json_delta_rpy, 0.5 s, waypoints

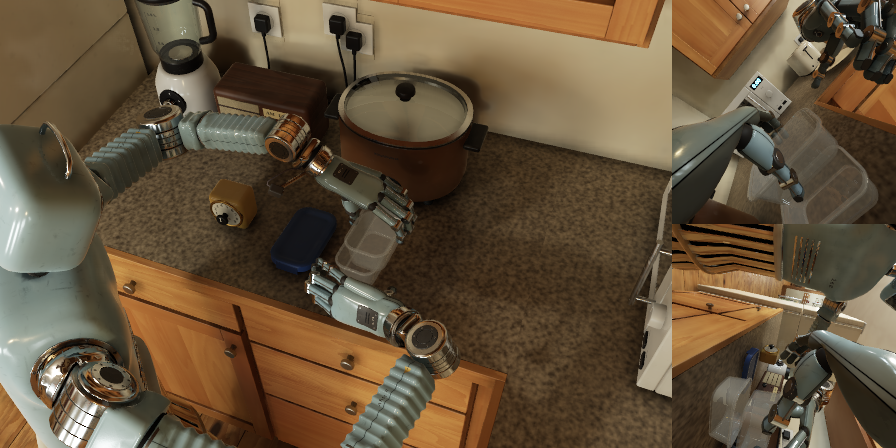R 497 -51 142, 54 70 -47, -79 61 0, 108, tips 16 25 127, 25 153 128, 7 153 128, -12 154 122, -27 154 105. L 596 69 129, 19 -1 -98, -59 80 -12, 89, tips 16 -35 129, 25 -141 127, 6 -139 127, -11 -144 123, -27 -137 107. Camera 240 -713 1145, 21 61 -76, 92 -39 -5

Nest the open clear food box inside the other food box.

{"right": {"position": {"x": 0.1, "y": -0.2, "z": 0.0}, "rotation": {"roll": -0.1, "pitch": 0.0, "yaw": 0.0}, "thumb": {"thumb_x": 0.1, "thumb_y": -0.1, "thumb_z": 0.0}, "index": {"index_x": -0.1, "index_y": 0.2, "index_z": 0.2}, "middle": {"middle_x": -0.1, "middle_y": 0.0, "middle_z": -0.1}, "ring": {"ring_x": -0.2, "ring_y": 0.6, "ring_z": 0.4}, "little": {"little_x": -0.2, "little_y": 0.9, "little_z": -0.3}}, "left": {"position": {"x": -11.0, "y": 25.5, "z": -7.3}, "rotation": {"roll": 0.3, "pitch": 0.4, "yaw": 1.9}, "grip": 0.69, "thumb": {"thumb_x": -0.1, "thumb_y": -7.9, "thumb_z": 1.0}, "index": {"index_x": -0.4, "index_y": 9.6, "index_z": 1.8}, "middle": {"middle_x": 0.0, "middle_y": 2.9, "middle_z": 0.6}, "ring": {"ring_x": 0.0, "ring_y": 2.3, "ring_z": 0.6}, "little": {"little_x": -0.1, "little_y": 0.2, "little_z": 0.1}}}
